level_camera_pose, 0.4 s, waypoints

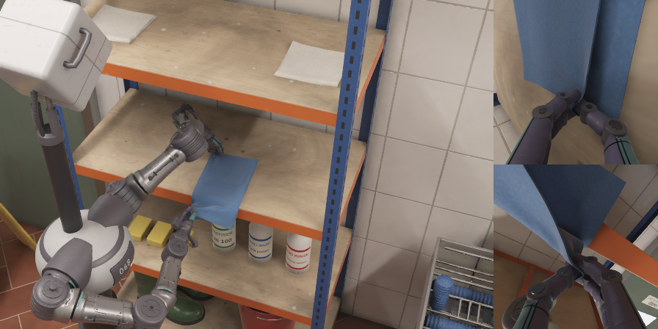R -155 1389 1363, 20 3 98, -78 62 14, 0, tips 0 -1 97, 8 2 98, -8 0 97. L -77 1380 1619, 65 73 -20, -70 68 22, 0, tips 0 3 97, 8 -1 99, -8 -1 98. Camera 2342, 0 66 75, 100 -1 0
R461847591520503598422562514000t500500500i500500500m500500500 L481845655565573480430568522000t500500500i500500500m500500500

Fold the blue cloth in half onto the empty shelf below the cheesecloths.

R467834588525503597414547520001t500516490i500485492m500487493 L486832652566574483429568518000t500484491i500514492m500512494
